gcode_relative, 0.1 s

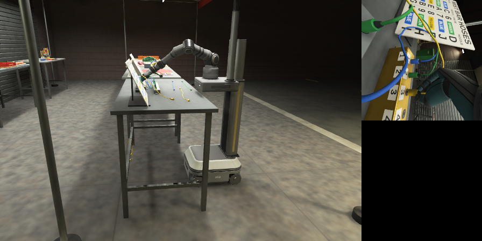R 636 -58 911, 55 -31 -78, 65 74 16, 0, tips 9 33 103, 13 49 105, 5 37 58. Base. Camera 621 1943 1203, -15 -94 -31, -99 15 2

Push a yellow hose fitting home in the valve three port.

G91 G1 X0.0 Y0.0 Z0.0 A0.0 B0.0 C0.0 S0.3
